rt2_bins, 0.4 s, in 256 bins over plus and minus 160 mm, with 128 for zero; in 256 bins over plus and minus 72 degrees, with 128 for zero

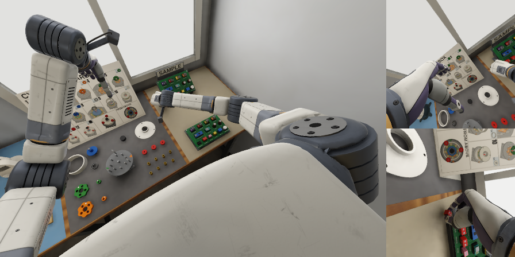R 680 -182 26, 31 -39 -87, 79 62 0, 1, tips 15 35 124, 16 59 126, 6 44 70, -10 40 62, -21 40 56. L 609 17 335, 0 0 -100, -100 0 0, 96, tips 15 12 123, 21 -106 124, 4 -106 125, -13 -107 122, -28 -104 102. Base. Camera 108 -36 689, 44 -27 -86, -53 -85 0

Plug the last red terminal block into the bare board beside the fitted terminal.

0 123 129 140 128 128 128 255 128 128 128 128 128 128 128 128 126 128 129 125 127 129 126 128 128 128 128 128 128 0 128 128 128 128 128 128 128 128 128 128 128 128 128 128 128 128 128 128
